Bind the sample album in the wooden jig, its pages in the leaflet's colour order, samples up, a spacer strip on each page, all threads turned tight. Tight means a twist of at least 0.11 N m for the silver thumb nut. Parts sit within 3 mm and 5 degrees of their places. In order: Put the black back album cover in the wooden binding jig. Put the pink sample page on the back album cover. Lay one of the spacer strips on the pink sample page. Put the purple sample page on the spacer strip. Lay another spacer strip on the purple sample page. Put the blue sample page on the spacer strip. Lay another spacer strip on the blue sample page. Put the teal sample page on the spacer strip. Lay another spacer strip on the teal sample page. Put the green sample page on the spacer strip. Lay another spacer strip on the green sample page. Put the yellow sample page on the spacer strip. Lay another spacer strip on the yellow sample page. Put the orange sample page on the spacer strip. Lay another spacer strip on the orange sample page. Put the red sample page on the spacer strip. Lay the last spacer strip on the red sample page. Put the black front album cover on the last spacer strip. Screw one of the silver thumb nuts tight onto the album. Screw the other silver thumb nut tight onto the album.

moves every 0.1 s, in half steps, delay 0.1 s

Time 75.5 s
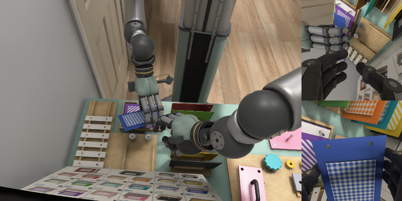C554 R491667354503590456529457414105t500438645i523561647m500561647r477561647e478618469 L508640322460582540516550415015t500517645i523484647m500484646r477485646e600551323

R499538554548540496500 L584546539464534468500
R497540552547538495500 L582544539465532467500
R498538545541534495500 L579542539467532468500e480476498
R501534537532526495500 L570538534471528472500e479482499
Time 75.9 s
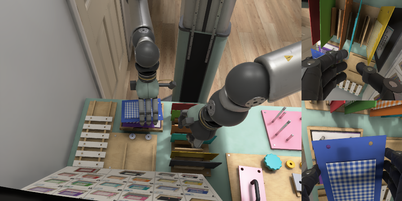C554 R490676365498599488502488401105t500438645i523561647m500561647r477561647e482620462 L526651329489597523501523403015t500517645i523484647m500484646r477485646e599546322

R499528521520516497500 L552528524478520479500e480492501
R499522507507506498500 L527514515487512488500e480498501
R500514503 L513506510494506494500
hold
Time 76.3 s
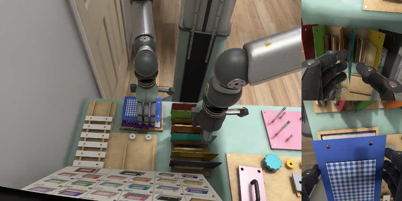C554 R490681368500600497494497400105t500438645i523561647m500561647r477561647e485621460 L534655332501599512493512401015t500517645i523484647m500484646r477485646e596545322

hold
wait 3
L499500504
hold
hold
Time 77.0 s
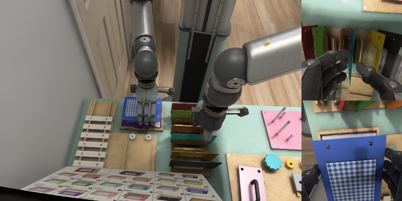C554 R490681368500600497495497400105t500438645i523561647m500561647r477561647e485621460 L534655333501599512493512401015t500517645i523484647m500484646r477485646e596545322

hold
R499502501
R499504501
R499506501
R499504501
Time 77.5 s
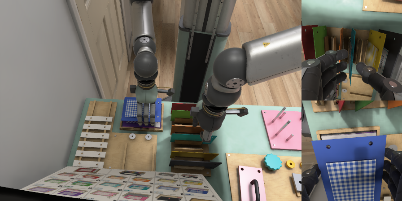C554 R490682368500600497495497400105t500438645i523561647m500561647r477561647e485621460 L534655333501599512493512401015t500517645i523484647m500484646r477485646e596545322

hold
R501500501
hold
hold
R500498503500502500500
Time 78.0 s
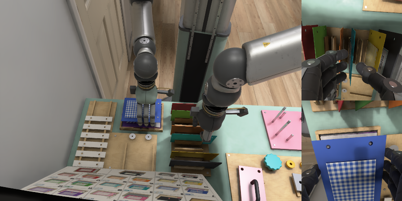C554 R490683368500600497495497400105t500438645i523561647m500561647r477561647e485621460 L534655333501599512493512401015t500517645i523484647m500484646r477485646e596545322

R499500504
R500504503
R501510501
R501518501
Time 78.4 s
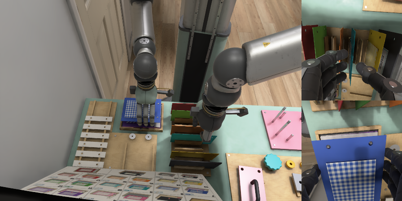C554 R490684368500600497494497400105t500438645i523561647m500561647r477561647e485621460 L534655333501599512493512401015t500517645i523484647m500484646r477485646e596545322

R500522503
R500524503
R500524503
R500514500
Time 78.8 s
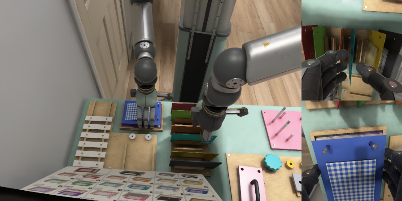C554 R490690369500600497494497400105t500438645i523561647m500561647r477561647e485621460 L534655333501599512493512401015t500517645i523484647m500484646r477485646e596545322

hold
hold
R500498503
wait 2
Rt500506501i500498501m500497501r500499501
Rt500502502i500506500m500501502r500511499
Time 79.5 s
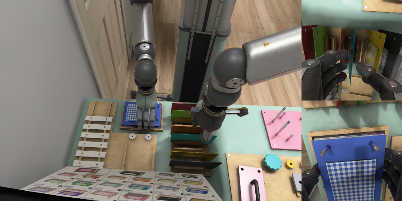C554 R490690368500600497494497400105t500438645i523561647m500561647r477561647e485621460 L534655333501599512493512401015t500517645i523484647m500484646r477485646e596545322

Rt500494501i500522495m500505501r500519496
Rt500491501i500534487m500509500r500533487
Rt500488499i500531486m500510499r500530486
Ri500520489m500508499r500523486
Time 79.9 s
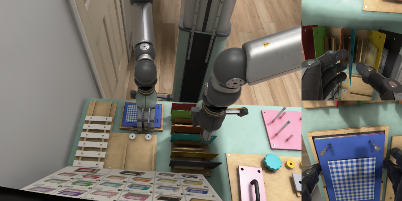C554 R490690369500600497494497400118t500432647i523586640m500568647r477585641e485621460 L534655333501599512493512401015t500517645i523484647m500484646r477485646e596545322

Rt500494498i500509494r500512491
Rt500497499i500506495
hold
R501490501 L493500502t500497500i500504500m500503500r500503500
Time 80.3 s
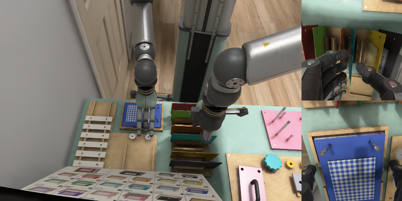C554 R490690368500600497494497400126t500425645i523601631m500574647r477602630e485621460 L534655333501599512493512401015t500517645i523484647m500484646r477485646e596545322

R501476501 L477504503501500499500t500498500i500501500m500501500r500501500
R493458502500494500500 L453512505504500498500t500493498i500504499m500503499r500503499
R482442502500484500500 L425520506507500501500t500498500i500502500m500502500r500501500
R465450499501466501500 L425528506507500501500t500497499i500502499r500501500
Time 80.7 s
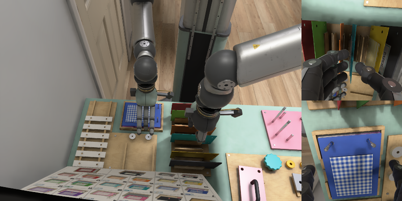C554 R489683368500600497497497400126t500424645i523601631m500574647r477602629e487621461 L527658333501599515493515401010t500513644i523487646m500486646r477486646e586548324

R445476497503448503500 L455538510t500493497i500505498m500504499r500504499
R432492496503438506500 L483542509t500501500i500500501m500501500r500501500
R431498498503434506500 L499534507t500498500i500501500m500501500
R431498495503434503500 L503520506t500504502i500498501m500499501r500499501
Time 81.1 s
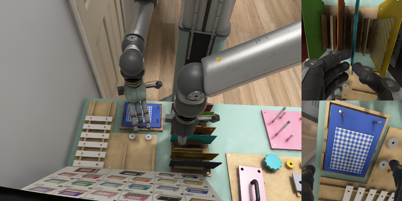C554 R476679367499600498537499407126t500424645i523601631m500574647r477602629e492622457 L517666335501598517493517402004t500510643i523490646m500489646r477489646e579555327

R429498496504434501500
R431500498503434503500
R429498496503434503500
R428498495503434500500
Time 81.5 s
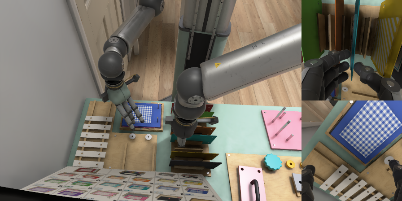C554 R460679366499600500578501437126t500424645i523601631m500574647r477602629e495623447 L518668335501599517493517402008t500513645i523488646m500488647r477488646e579555327

R429498496503434500500
R433502497500438500500
R439510497500444500500
R458520498501460499500
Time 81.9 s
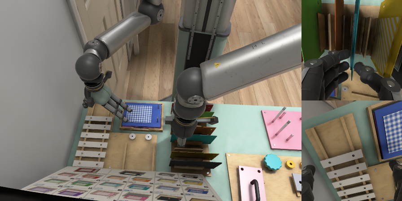C554 R444680365500600500598500481126t500424645i523601631m500574647r477602629e493623436 L518668335501599517493517402008t500513645i523488646m500488647r477488647e579555327

R480528501500482497500
R496524502
R503510503
hold
